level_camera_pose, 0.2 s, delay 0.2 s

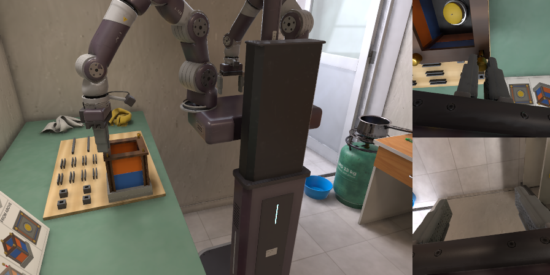R 115 349 1320, 0 100 0, -94 0 -34, 94. L -295 364 745, 0 100 0, 9 0 -100, 15. Base. Camera 563, 0 41 91, 100 -1 0
R529587580500600500406500466094 L426591436500600500509500400015 B500500500

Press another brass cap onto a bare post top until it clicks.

L426591436500600500509500400000
